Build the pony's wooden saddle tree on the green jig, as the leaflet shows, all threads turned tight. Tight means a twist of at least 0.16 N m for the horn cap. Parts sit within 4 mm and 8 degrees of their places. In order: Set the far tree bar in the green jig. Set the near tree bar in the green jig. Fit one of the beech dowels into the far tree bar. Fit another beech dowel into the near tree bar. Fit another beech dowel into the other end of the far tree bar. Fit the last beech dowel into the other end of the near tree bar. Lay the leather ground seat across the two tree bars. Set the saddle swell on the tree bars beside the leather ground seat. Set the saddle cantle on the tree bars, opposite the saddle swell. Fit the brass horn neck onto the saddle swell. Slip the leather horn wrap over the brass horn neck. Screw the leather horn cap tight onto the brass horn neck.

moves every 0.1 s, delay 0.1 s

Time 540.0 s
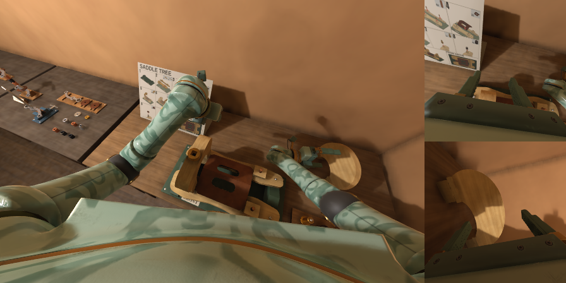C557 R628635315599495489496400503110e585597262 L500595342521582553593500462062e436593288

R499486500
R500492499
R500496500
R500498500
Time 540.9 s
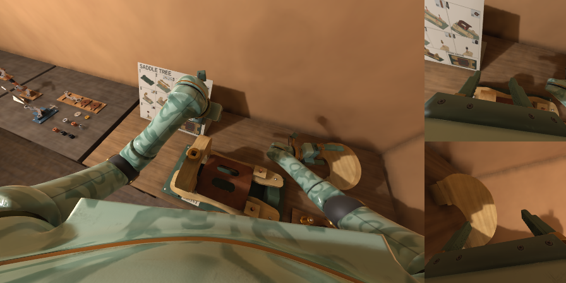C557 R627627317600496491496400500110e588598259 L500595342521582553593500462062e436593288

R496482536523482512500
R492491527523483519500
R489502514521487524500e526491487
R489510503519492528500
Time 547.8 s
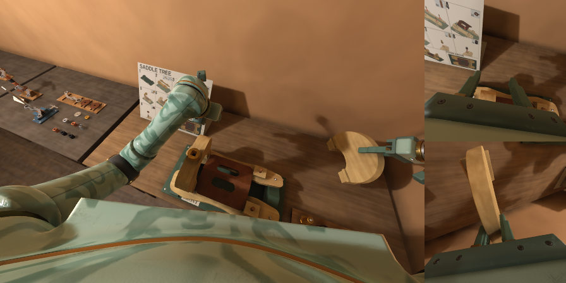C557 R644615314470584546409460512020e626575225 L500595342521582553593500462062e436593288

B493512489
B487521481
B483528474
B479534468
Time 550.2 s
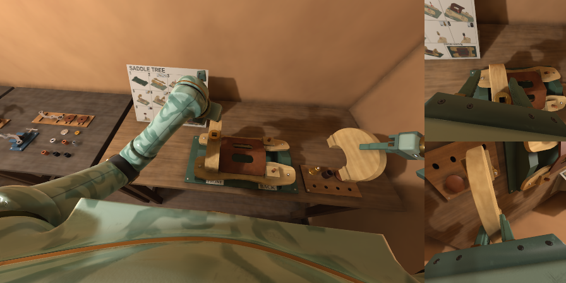C557 R639608314470584546409461513020e627573223 L500595342521582553593500462062e436593288

R441473506e502496496
R437478506501498501500
R435483506
R436487506e501499512
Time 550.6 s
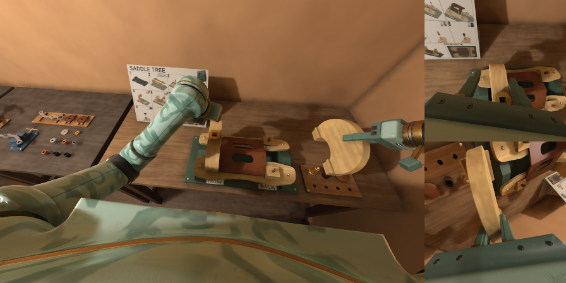C557 R615598317470584546409461511020e629570221 L500595342521582553593500462062e436593288

R435491506500499501500e498504519
R434496507500498502500e494510524
R435503507e488517527
R438510506501498501500e482524527
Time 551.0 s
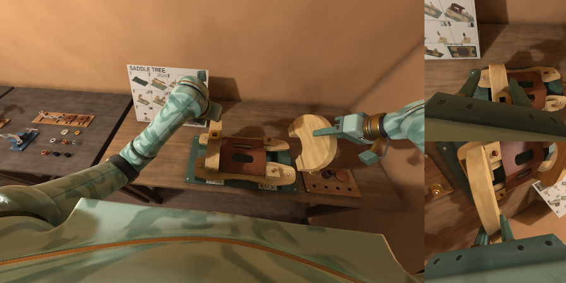C557 R588596320468583545409460510020e629571228 L500595342521582553593500462062e436593288

R453517504
R470522503
R486519501
R495512500
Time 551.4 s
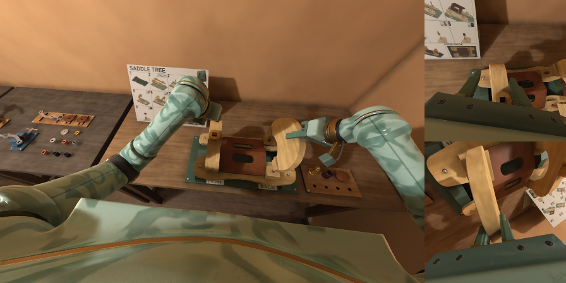C557 R572602322468583546409460508020e622580236 L500595342521582553593500462062e436593288

R500506499
hold
hold
hold
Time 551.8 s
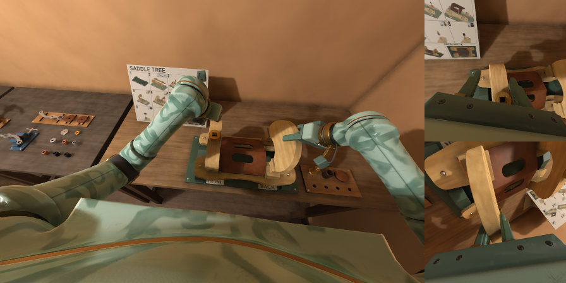C557 R571606322467583545409460508020e620583235 L500595342521582553593500462062e436593288

R499500500
R499503500
R499505500501500501500
R499505499
R500504499
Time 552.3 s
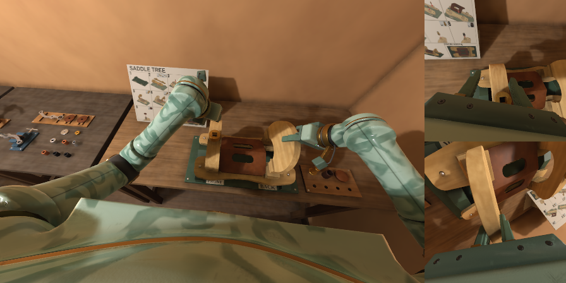C557 R571608322467582546409459508020e619583235 L500595342521582553593500462062e436593288

R500506500
R499508500
R499511500
R499512501
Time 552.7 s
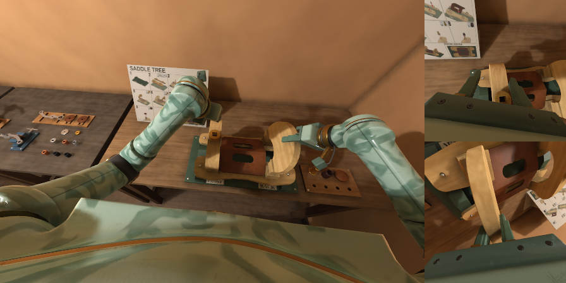C556 R571609322466582546410458509020e619584235 L500595342521582553593500462062e436593288

R500499500500500500500
R498497498500499499500
hold
hold
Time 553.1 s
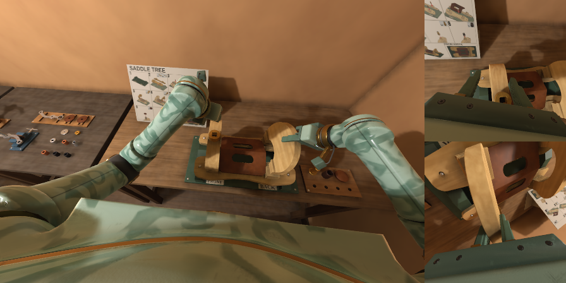C557 R571609322468583546409459510020e619584234 L500595342521582553593500462062e435593288

R499499499500499501500
hold
hold
R498497498
R498495498500499500500
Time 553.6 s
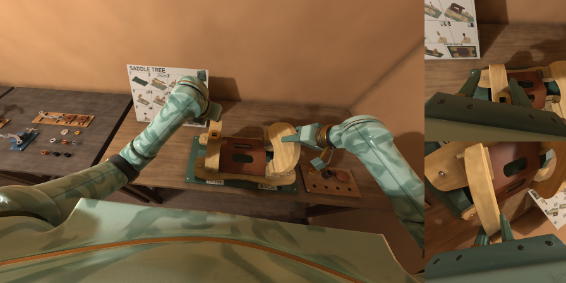C557 R571609322467582546409459509020e619584234 L500595342521582553593500462062e436593288

R499493499
R499491499
R499492497503501501500
R499495495508503501500
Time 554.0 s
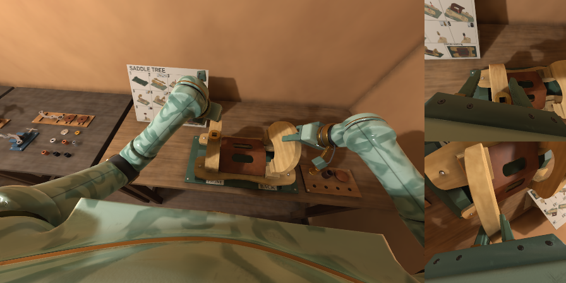C557 R571607322467583546409459509020e620583235 L500595342521582553593500462062e436593288

R499499495508503500500
hold
R500500500501500500500
hold
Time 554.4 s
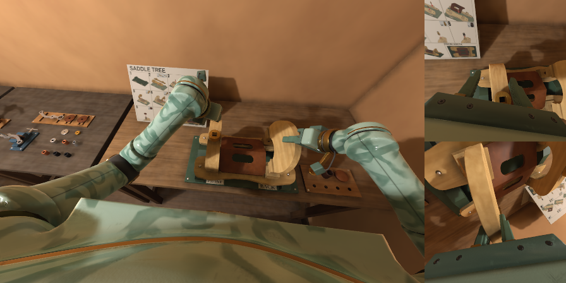C556 R570606321469578554409458508020e619585230 L500595342521582553593500462062e436593288

hold
hold
R500500499
R500502500501501500500
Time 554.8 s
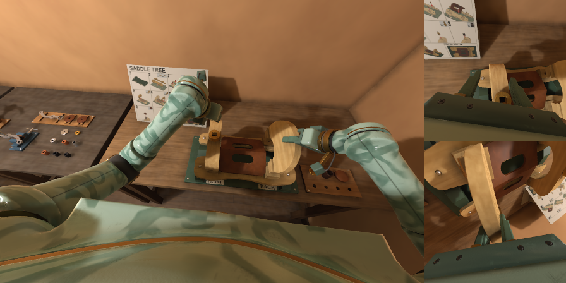C557 R570607321469578554409458508020e619585229 L500595342521582553593500462062e436593288

R500504501
R500504501
R500506500
R500509500
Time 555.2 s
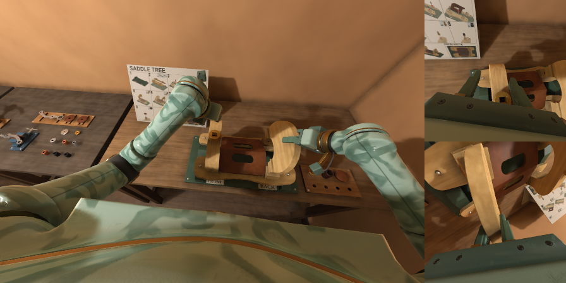C557 R571607321469578554410458508020e618585229 L500595342521582553593500462062e436593288

R500510499
R500511499
R500499499500500500500
R499491500500500501500
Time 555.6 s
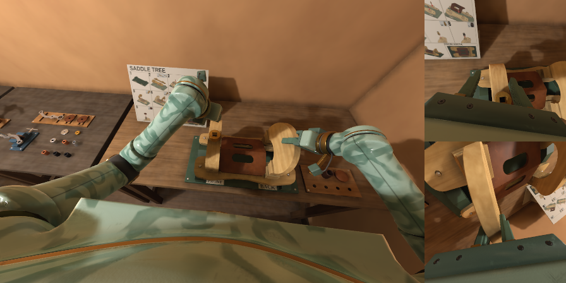C557 R571610321469578555410458508020e617586228 L500595342521582553593500462062e436593288

hold
hold
hold
hold
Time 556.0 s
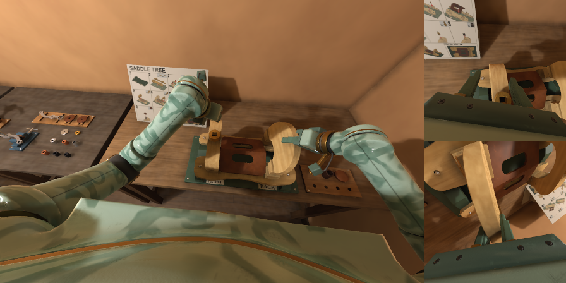C557 R571608321469577555410458508020e618586229 L500595342521582553593500462062e436593288

R500499499
R500500499
R500501499500500499500
R499503499
R499502500
R500502500
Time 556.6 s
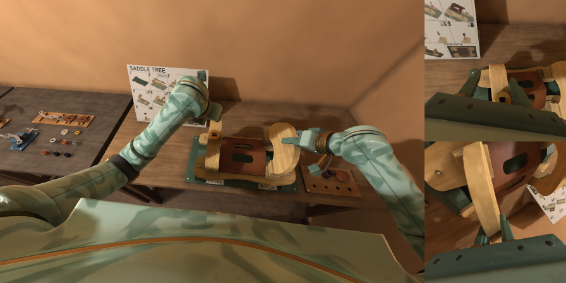C557 R571609321470578555409458508020e618586228 L500595342521582553593500462062e436593288

R500502499
R500502499
R500502499
R499502499
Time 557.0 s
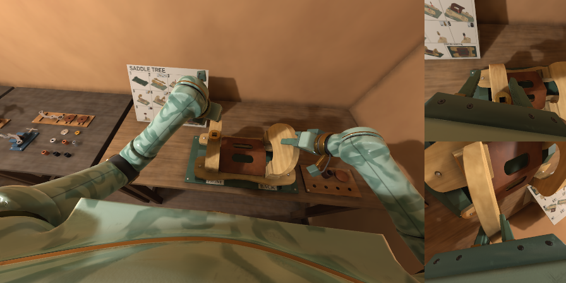C557 R571610321470578555409459508020e617586228 L500595342521582553593500462062e436593288

R499502500
R500502500
R500502499
R500502499
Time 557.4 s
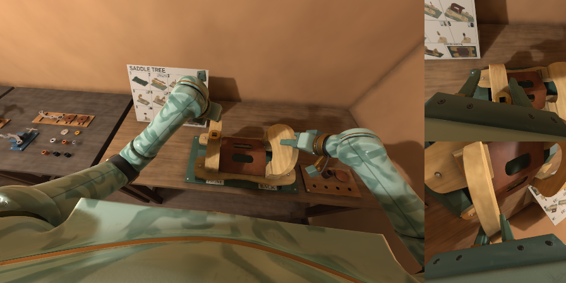C557 R571612321470578555409459509020e617587227 L500595342521582553593500462062e436593288

R499502499
R499503499
R500503499
hold
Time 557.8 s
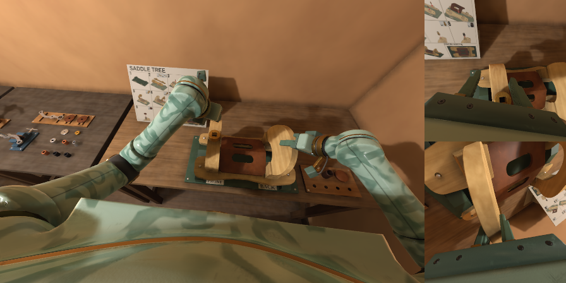C557 R571613321470578555409459509020e616587227 L500595342521582553593500462062e436593288

hold
R499502499
hold
R500502499
hold
R500502498
R499501497
R499502498
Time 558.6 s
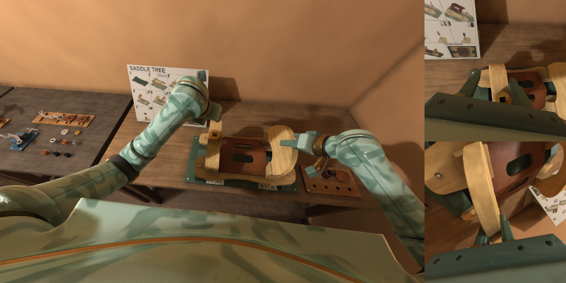C557 R571613321469578555410458509020e617587227 L500595342521582553593500462062e436593288

R498502498
hold
R498502499
R498502500
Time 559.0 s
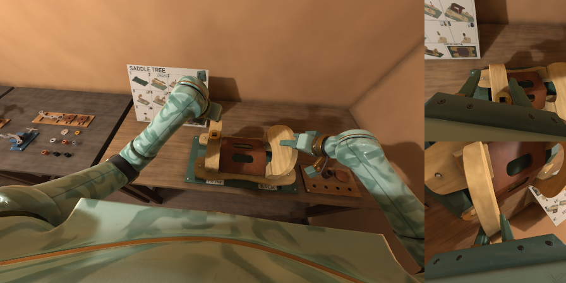C557 R571613321470578555409459509020e616587227 L500595342521582553593500462062e436593288

R499502500
R500501500
hold
R501502501
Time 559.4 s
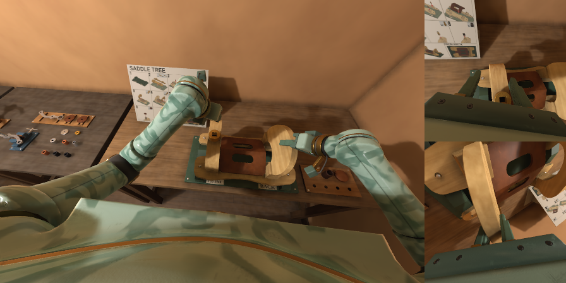C557 R571613321470578555409459509020e616587228 L500595342521582553593500462062e436593288

hold
R501502500
R502502499
hold
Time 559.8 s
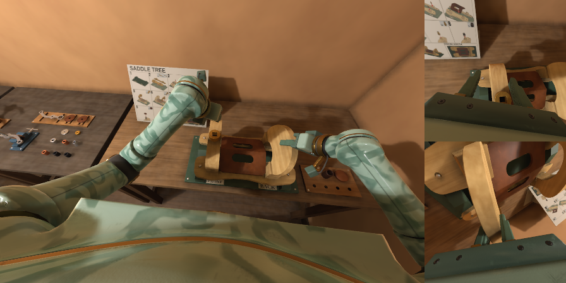C557 R571613322469578555410458509020e617587227 L500595342521582553593500462062e436593288

R500502498
R500502497
hold
R500502496
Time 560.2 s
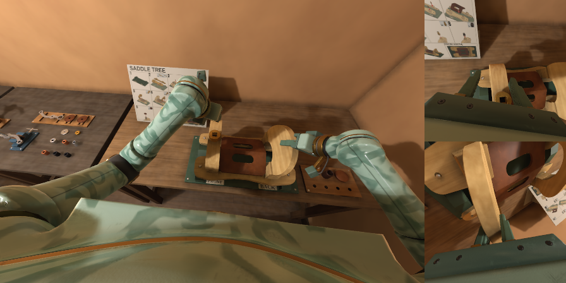C557 R571613321469578555410458509020e617587227 L500595342521582553593500462062e436593288

R498502496
R498502496
R497502496
hold
